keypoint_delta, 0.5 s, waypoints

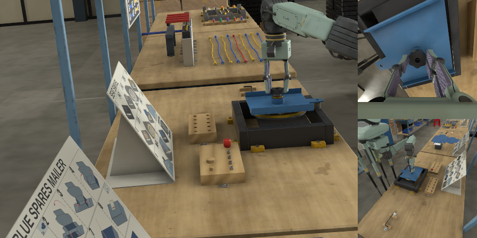R 276 467 1786, -1 100 0, -93 0 36, 42. Base. Camera 614, -3 29 96, 100 9 0

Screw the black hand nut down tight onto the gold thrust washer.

R500500500445500468555501529 B500500500
